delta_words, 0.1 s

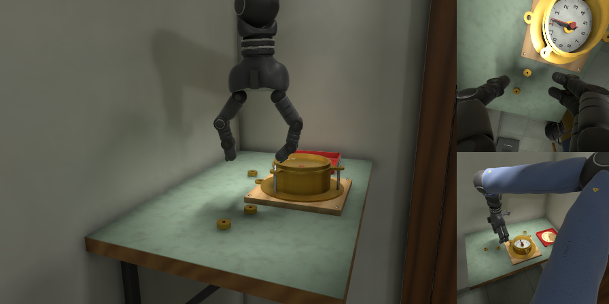R 55 155 640, 0 100 1, 97 0 -22, 78, tips 0 -57 177, 15 46 176, -15 42 173. Base. Camera 279, -1 23 97, 100 3 0

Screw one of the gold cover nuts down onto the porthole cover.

R left 29 near 27 cw 8 tipleft 1 close 19t500509500i500487484m500489487 B500500500
